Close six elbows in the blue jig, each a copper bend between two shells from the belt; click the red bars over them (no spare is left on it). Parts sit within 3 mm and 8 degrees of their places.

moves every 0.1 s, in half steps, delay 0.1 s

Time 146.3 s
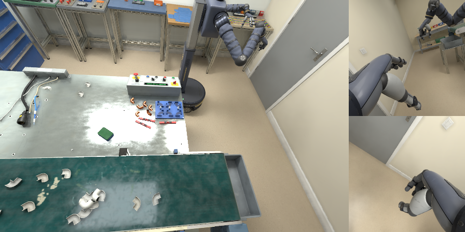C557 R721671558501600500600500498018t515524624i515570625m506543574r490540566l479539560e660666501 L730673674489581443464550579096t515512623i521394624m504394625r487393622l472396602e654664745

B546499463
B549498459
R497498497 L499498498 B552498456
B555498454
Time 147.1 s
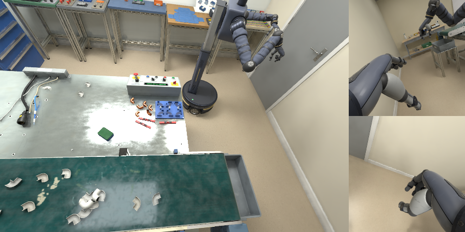C557 R747672523500600500596500472018t515524624i515570625m506543574r490540566l479539560e672666484 L787673632474581448487550586096t515512623i521394624m504394625r487393622l472396602e730664721

B567496445
B568496444
B570496444
B572496443
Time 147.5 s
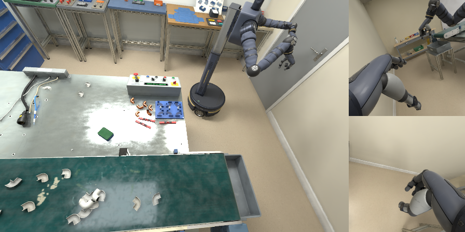C557 R758672496500600500590500455018t515524624i515570625m506543574r490540566l479539560e677666472 L817673597465581454502550587096t515512623i521394624m504394625r487393622l472396602e775664695

B573496441
B573496441
L499500496 B573496440
B574495439
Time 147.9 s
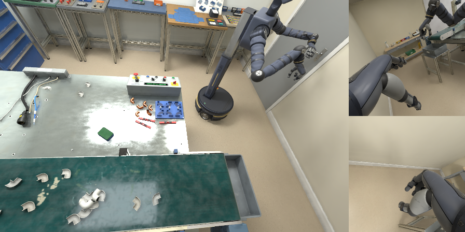C557 R765672467500600500580500440018t515524624i515570625m506543574r490540566l479539560e681666458 L841673555457581461518550585096t515512623i521394624m504394625r487393622l472396602e818664660

B574495440
B573496442
B573496443
B572496441
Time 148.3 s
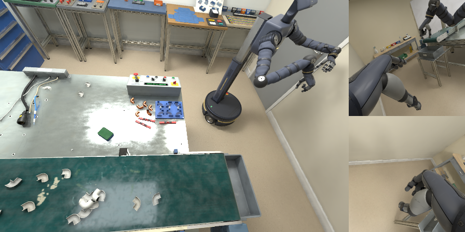C557 R766672436500600500567500426018t515524624i515570625m506543574r490540566l479539560e682666443 L857673508451581470533550580096t515512623i521394624m504394625r487393622l472396602e854665615

B571495442
B570496443
B568496446
B566496447
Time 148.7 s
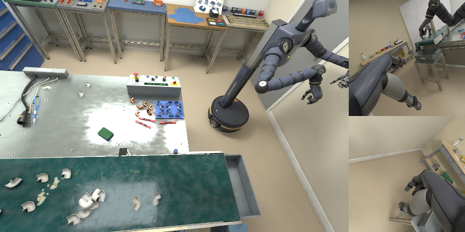C557 R761672407501600500553500415018t515524624i515570625m506543574r490540566l479539560e679666429 L864673461446581479547550573096t515512623i521394624m504394625r487393622l472396602e881665566

B564496448
B562496451
R498500501 B559497453
B556497456
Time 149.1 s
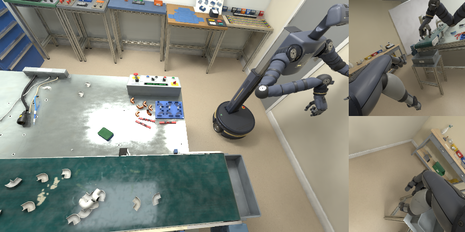C557 R752672382500600500538500407018t515524624i515570625m506543574r490540566l479539560e675666417 L863673418443581488559550564096t515512623i521394624m504394625r487393622l472396602e897665518

B554497458
L500498504 B551497460
B547498464
B544498468
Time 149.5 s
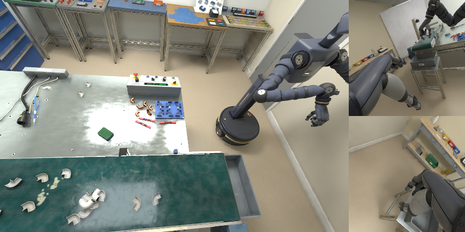C557 R742672362501600500525500403018t515524624i515570625m506543574r490540566l479539560e670666407 L856673383442581496567550555096t515512623i521394624m504394625r487393622l472396602e904664477

B541498470
B537499473
B532499477
R501500502 B528499479
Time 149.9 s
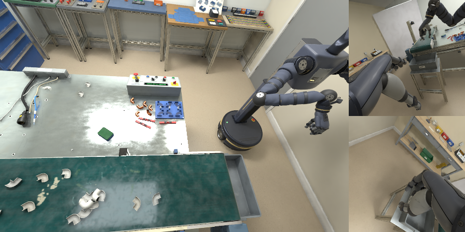C557 R733672348501600500515500401018t515524624i515570625m506543574r490540566l479539560e666666400 L848673358442582502572550548096t515512623i521394624m504394625r487393622l472396602e905664445

B525499483
R501498502 L501498504 B521499488
B517500490
B512500492
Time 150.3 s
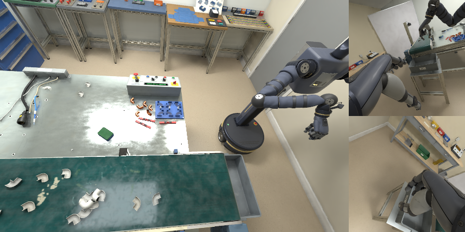C557 R726672340501600500509500400018t515524624i515570625m506543574r490540566l479539560e663666396 L843673343442582505575550544096t515512623i521394624m504394625r487393622l472396602e905664425

B508500494
hold
B503500498
B506500498
